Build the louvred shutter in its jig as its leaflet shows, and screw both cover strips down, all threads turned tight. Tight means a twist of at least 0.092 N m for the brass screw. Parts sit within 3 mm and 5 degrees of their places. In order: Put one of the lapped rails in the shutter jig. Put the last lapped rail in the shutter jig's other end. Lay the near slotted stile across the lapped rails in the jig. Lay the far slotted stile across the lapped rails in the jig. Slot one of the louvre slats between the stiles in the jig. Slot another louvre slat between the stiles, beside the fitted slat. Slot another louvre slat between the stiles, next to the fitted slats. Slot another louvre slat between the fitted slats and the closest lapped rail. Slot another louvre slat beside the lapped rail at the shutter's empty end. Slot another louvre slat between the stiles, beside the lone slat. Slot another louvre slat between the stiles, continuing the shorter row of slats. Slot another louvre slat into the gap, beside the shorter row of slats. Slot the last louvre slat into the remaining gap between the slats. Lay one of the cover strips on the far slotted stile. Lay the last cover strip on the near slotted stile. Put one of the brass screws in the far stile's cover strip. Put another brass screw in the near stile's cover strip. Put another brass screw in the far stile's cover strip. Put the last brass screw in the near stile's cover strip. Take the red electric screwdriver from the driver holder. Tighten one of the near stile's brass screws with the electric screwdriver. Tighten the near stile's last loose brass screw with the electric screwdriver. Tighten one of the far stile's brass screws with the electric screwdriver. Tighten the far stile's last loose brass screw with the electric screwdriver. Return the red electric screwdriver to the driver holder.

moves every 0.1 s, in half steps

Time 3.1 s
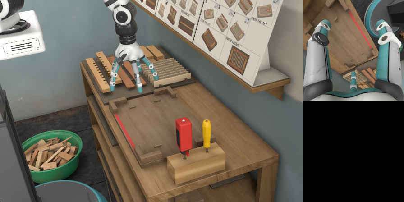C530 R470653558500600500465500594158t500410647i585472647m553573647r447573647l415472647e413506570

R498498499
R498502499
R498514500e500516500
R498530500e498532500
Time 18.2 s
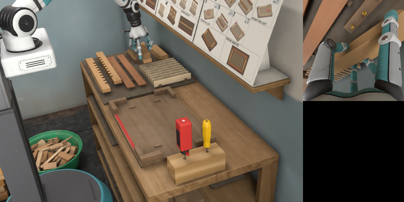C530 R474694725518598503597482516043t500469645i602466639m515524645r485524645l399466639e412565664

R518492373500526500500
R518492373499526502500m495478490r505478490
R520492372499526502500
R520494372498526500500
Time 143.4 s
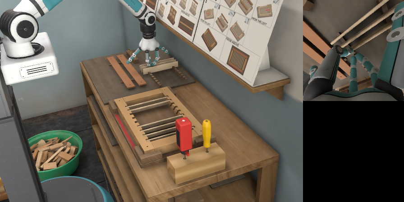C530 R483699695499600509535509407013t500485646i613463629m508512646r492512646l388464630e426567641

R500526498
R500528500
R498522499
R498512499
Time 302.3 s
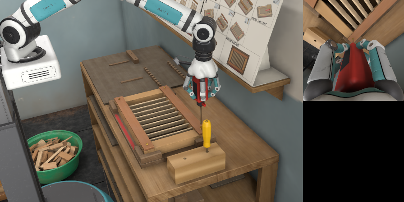C530 R532665540495600505598504518039t500471645i527487646m522518645r497525643l477499643e444561560

R498502500i459513470l532506477
hold
hold
R498496500
R498502500
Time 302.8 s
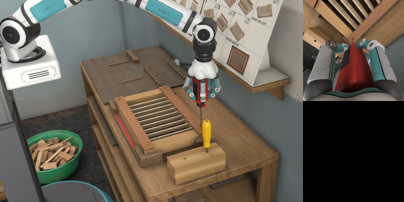C530 R532665540495600505598504518039t500471645i527487646m522518645r497525643l477499643e445562560

R498508500
R496510501
R496510501
R496514501r512469479
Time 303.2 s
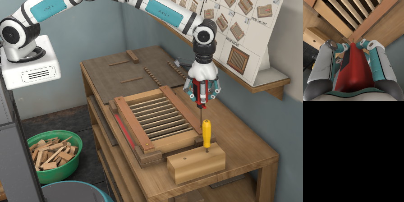C530 R532666540495600505598504518039t500471645i527487646m522518645r497525643l477499643e445563559

R496516501
R496518501
R496520501
hold
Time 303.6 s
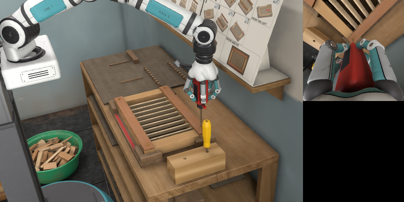C530 R533667540495600505598504518039t500471645i527487646m523518644r497525643l477499643e445563559

R496520501500502500500i460517471m472475476r510466477l533502478
hold
R494520501
hold
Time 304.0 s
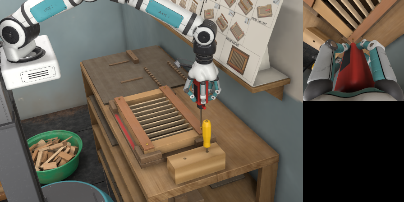C530 R533667540495600505598504517039t500471645i527488646m520519645r495524643l477498643e445564559

hold
hold
R496520501
hold
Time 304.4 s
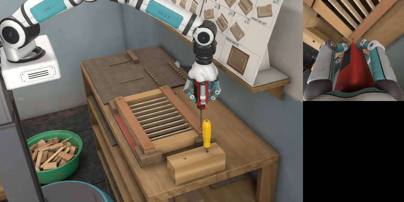C530 R533668540496600505598504517038t500471645i527489646m520519645r495524643l477498643e445564559

hold
R494520501
R494518501500502502500
R494518501
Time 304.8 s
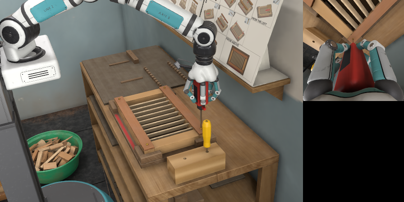C530 R533668540495600505599504517038t500471645i527489646m520519645r495524643l477498643e446564559

R494520501
hold
R494520501
hold
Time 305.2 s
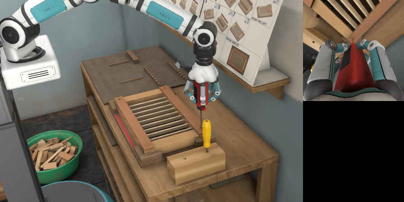C530 R533669540495600505599504516038t500471645i527489646m520519645r495524643l477498643e446564559

R494520501
hold
R494520501
hold
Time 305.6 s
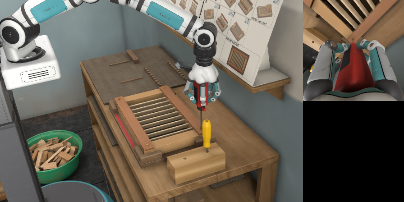C530 R533669540495600505599504517039t500471645i527488646m521519644r495525643l477498643e446565559

R494520501
hold
R495522503
R495522503500506500500
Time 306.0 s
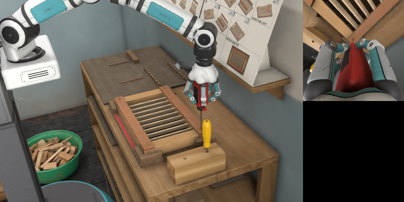C530 R533669540495600505598504518039t500471645i527486646m523517644r498526643l478500643e446565559

R500498500500500500500
hold
hold
hold
hold
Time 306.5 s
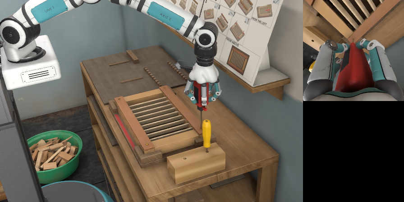C530 R533669540494600505598505520039t500471645i527487646m523518644r498525643l478500643e446565559

R498496500500494498500
R498494500500484498500
R498492500500480500500
R498492500500480500500i460515471m475473476r512467476l533505476
